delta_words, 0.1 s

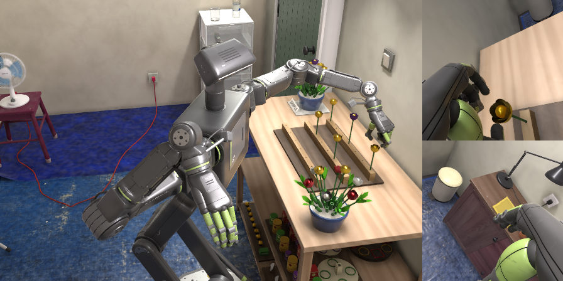R 4 715 767, -1 100 0, 57 0 -82, 96, tips 15 -12 123, 21 106 124, 4 106 125, -13 107 122, -28 104 102. L 648 969 1492, -1 100 1, -47 -1 88, 28, tips 15 -17 107, 16 -77 108, 6 -43 74, -10 -40 66, -21 -39 60. Base. Camera 1149, -1 53 85, 100 2 0

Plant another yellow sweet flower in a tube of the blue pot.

R right 0t500500500 L down 4 close 1t500500500i500499500r500500499l500500500
